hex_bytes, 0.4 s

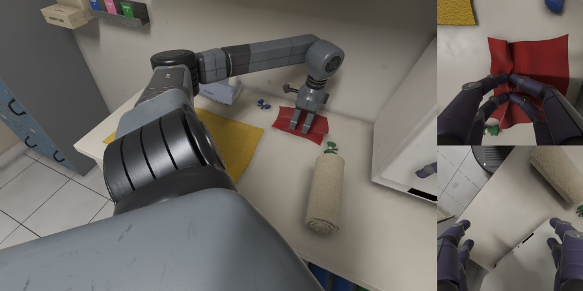R 495 404 201, 0 100 0, -32 0 95, 151, tips 22 -87 176, 22 87 176, -22 87 176, -22 -87 176. L 303 584 610, 0 100 0, 45 0 89, 0, tips 22 8 176, 22 -10 177, -22 -10 176, -22 8 177. Head 71 49. Camera 602, 0 75 66, 100 0 0

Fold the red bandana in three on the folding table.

8008018008008008000008008008008008008008008008008008008008068445ED800800800FFF800800800800800800800800800800800800800800
